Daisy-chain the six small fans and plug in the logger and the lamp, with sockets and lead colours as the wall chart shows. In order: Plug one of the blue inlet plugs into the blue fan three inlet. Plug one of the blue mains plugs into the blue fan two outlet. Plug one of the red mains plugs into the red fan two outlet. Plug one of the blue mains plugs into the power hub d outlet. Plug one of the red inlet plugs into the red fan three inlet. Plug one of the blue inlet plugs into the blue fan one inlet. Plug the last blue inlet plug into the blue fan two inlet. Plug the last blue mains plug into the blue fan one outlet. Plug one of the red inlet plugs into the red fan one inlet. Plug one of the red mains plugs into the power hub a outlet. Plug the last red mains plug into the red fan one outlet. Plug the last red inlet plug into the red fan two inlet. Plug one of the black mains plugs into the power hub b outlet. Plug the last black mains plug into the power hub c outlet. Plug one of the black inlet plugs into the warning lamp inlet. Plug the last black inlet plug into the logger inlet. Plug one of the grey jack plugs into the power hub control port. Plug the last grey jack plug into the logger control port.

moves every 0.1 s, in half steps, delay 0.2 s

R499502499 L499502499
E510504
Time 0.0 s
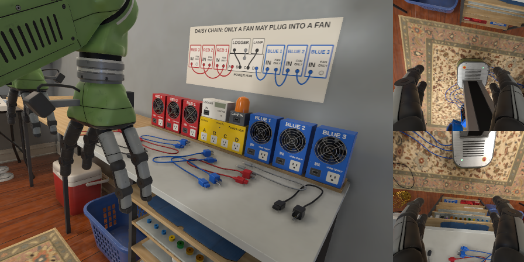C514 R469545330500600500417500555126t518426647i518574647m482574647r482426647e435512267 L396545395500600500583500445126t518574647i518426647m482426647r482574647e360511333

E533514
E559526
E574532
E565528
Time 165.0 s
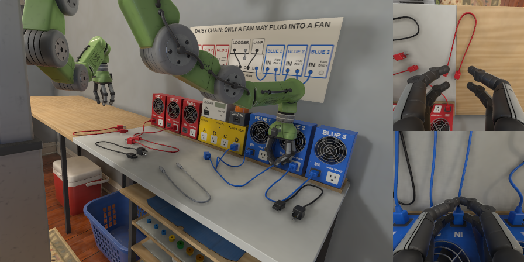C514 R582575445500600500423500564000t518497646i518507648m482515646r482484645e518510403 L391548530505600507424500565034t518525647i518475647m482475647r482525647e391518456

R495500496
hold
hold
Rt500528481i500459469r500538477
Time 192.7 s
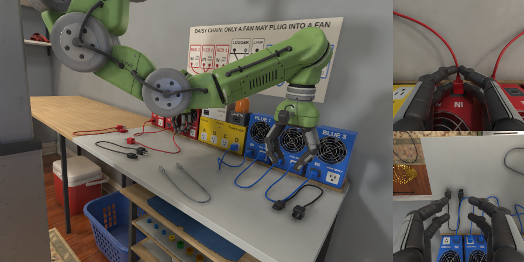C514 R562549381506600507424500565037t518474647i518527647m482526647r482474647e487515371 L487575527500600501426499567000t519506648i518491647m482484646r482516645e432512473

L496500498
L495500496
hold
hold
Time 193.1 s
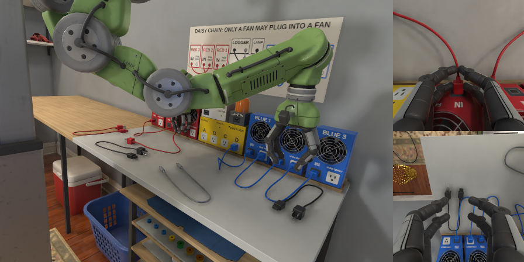C514 R563549382506600507424500565037t518474647i518527647m482526647r482474647e487515371 L487575527501600502426499568000t519506648i518491647m482484646r482516645e431514472

R489500505500498500500 Lt499469479i500541471m500539476r500461476
R481502514500496500500 L499500498t500479487i500530481m500530485r500471485
R473506537502488499500 Lt500501496i500506495m500509496r500491496
R473510560502482499500 L498500501t500517499i500487500m500493501r500507501
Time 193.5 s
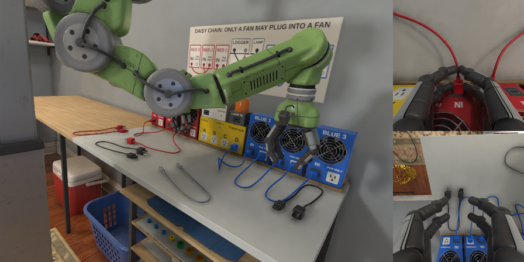C514 R562549383506600507424500565037t518474647i518527647m482526647r482474647e486515371 L487575527501600502426499568000t519506648i518490647m482484646r482516645e430514472

R479512585502474499500 Lt499519500i500483500m500490501r500509501
R480512603502470499500 Lt499519501i500481501m500489501r500510501
R471512611502466499500 Lt500507500i500491500m500493500r500506500
R460512611502464499500 Lt500501500i500498500m500498500r500502500
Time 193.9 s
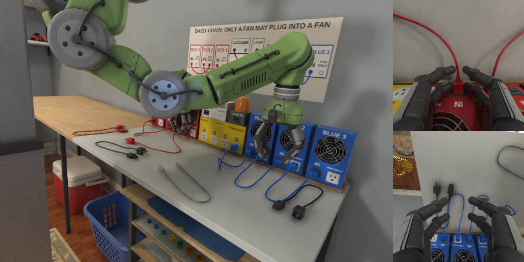C514 R557551396505600508415500553037t518474647i518527647m482526647r482474647e484517374 L486575527501600502426499568027t518522647i518479646m482478646r482522646e431513472

R446512608503466501500 Lt500498500m500501500
R439510604504466500500
R432508600504466500500 L494490494
R426508594504466500500 L488478488
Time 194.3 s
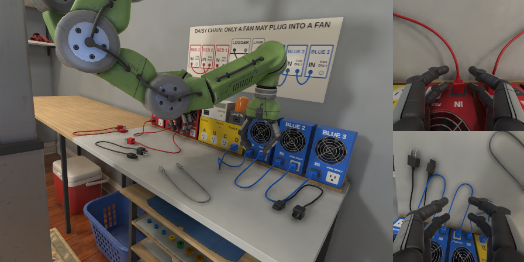C514 R549553419503600509405500531037t518474647i518527647m482526647r482474647e482518379 L487575527501600502426499568035t518526647i518474646m482474647r482526646e431513472

R418510589503466501500 L476460484
R412510583503466501500 L461448482
R406508576503466501500 L434446488
R401510569504466502500 L408454495500498500500
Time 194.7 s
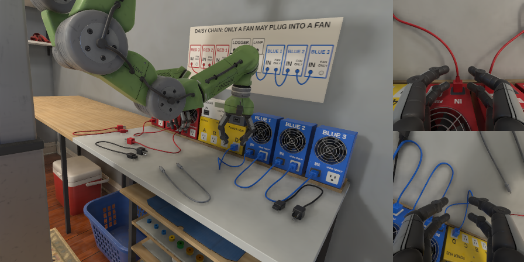C514 R533555438501599511400501507037t518474647i518527647m482526647r482474647e479520382 L483569525501600503426499568035t518525647i518475646m482475647r482526646e427514469

R397510562504466502500 L393466501
R393508555504464500500 L389478506500500500500
R388510547503464501500 L389484509500500500500
R387512541504462502500e490502503 L386486508e445490475
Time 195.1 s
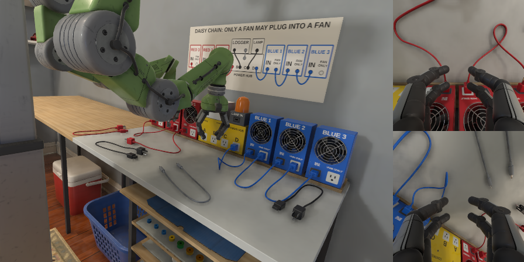C514 R513556452498599512401500483037t518474647i518527647m482526647r482474647e475521383 L465560524503600503426500567035t518525647i518475646m482475647r482525646e415515463

R386512532504460502500 L386486508500498500500
R385512523504458502500 L388488507502498499500
R383514519502458503500 L388488507
R384512525502456503500 L388486507
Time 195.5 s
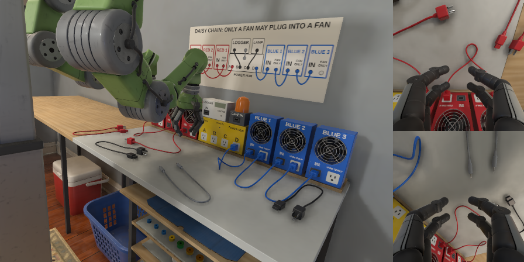C514 R490558460495599513410501457037t518474647i518527647m482526647r482474647e470523383 L442556527504600504425500567035t518525647i518475646m482475647r482525646e404515457

R390512543502456503500 L387484510503500501500
R396514560502458503500 L387486510
R404512572502460503500 L388488507500498500500
R405512579504464502500 L390488508500498500500
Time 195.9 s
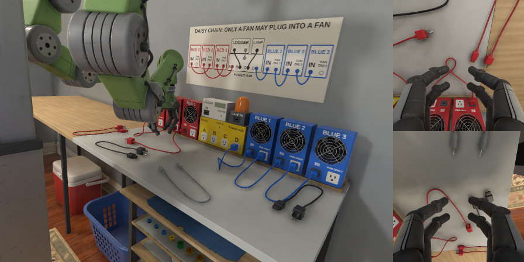C514 R467560467490599511427500432037t518474647i518527647m482526647r482474647e468523389 L420553528505600506425500566035t518525647i518475646m482475647r482525646e397514453

R409516581504468502500 L399488507
R414524578504470502500 L414488505501500502500
R432536562504476502500 L438492502
R453548542504484502500 L462496499501500502500
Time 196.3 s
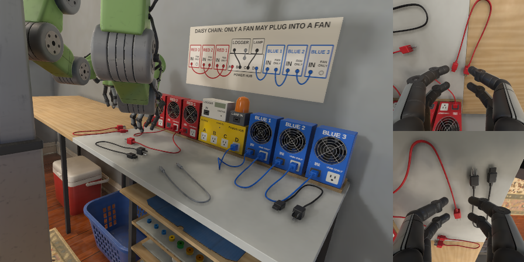C514 R447564484487599508446500416037t518474647i518527647m482526647r482474647e462521406 L399550530506600506425501566035t518525647i518475646m482475647r482525646e392511452

R477546521504492502500 L483498499
R494532506 L495500496
R502518499
R503510498
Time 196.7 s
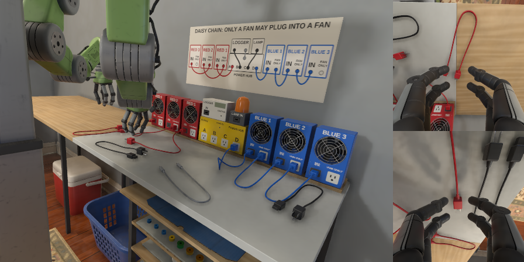C514 R438572491485599507455500410037t518474647i518526647m482526647r482474647e460521411 L391549531506600507425500566035t518525647i518475646m482475647r482525646e391511453

R502504499500500500500
hold
hold
hold
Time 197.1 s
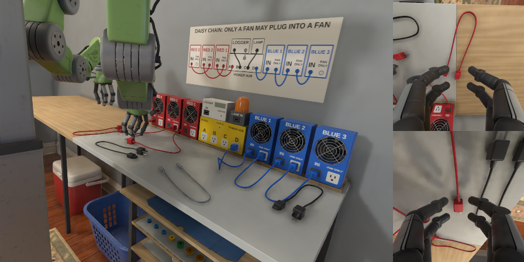C514 R439573491485599508455500411037t518474647i518526647m482526647r482474647e460521411 L391549531506600507425500566035t518525647i518475646m482475647r482525646e391511453

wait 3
L501500497
R501502497 L502500496
hold
hold
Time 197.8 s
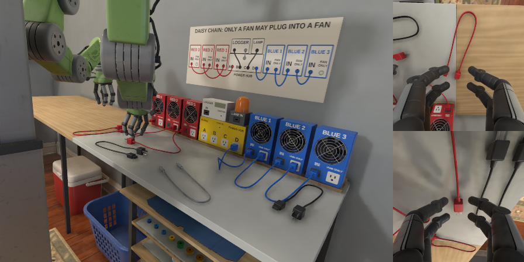C514 R439573492485599508455500411037t518474647i518526647m482526647r482474647e460521411 L391549531506600507425500566035t518525647i518475646m482475647r482525646e391511453

R501500497
hold
R501506497
R501514497
R501526497
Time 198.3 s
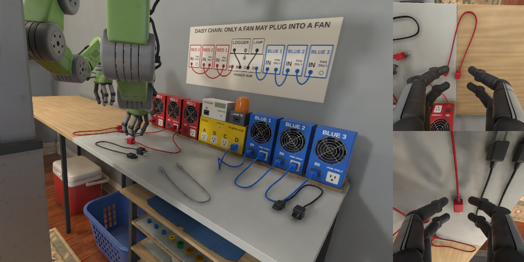C514 R439574491485599508455500411037t518474647i518526647m482526647r482474647e460521410 L392549531506600507425500566035t518525647i518475646m482475647r482525646e391511452

R503538498501498502500
R503540498
R501530497
R499518498
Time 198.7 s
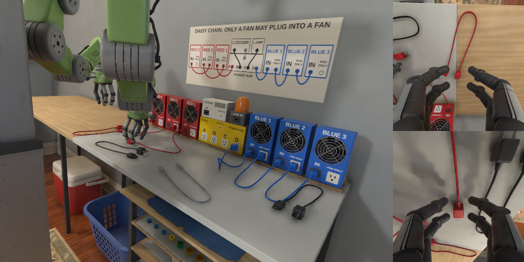C514 R439580491484598507456500410037t518474647i518526647m482526647r482474647e461523410 L392549531506600507425500566035t518525647i518475646m482475647r482525646e391511452

R499512498
hold
hold
hold
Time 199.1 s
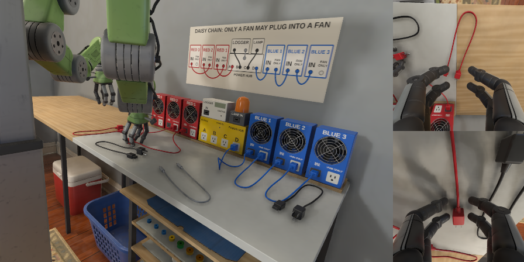C514 R439583491484598508456500410037t518474647i518526647m482526647r482474647e461524410 L392549531506600507425500566035t518525647i518475646m482475647r482525646e391511452

hold
Rt500506500i500495500m500495500r500505500
hold
Rt500506500i500495500m500495500r500505500
Rt500506500i500495500m500495500r500505500
Rt500506500i500495500m500495500r500505500
Rt500506500i500495500m500495500r500505500
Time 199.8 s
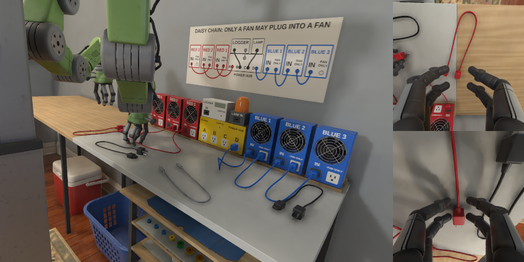C514 R439583491484598508456500410026t518480647i518522647m482522647r482479647e461524410 L392549531506600507425500566035t518525647i518475646m482475647r482525646e391511452

Rt500506500i500495500m500498500r500502500
Rt500506500i500495500m500500499r500500499
R501502497t500506500i500495500m500500499r500500499
Rt500506500i500495500
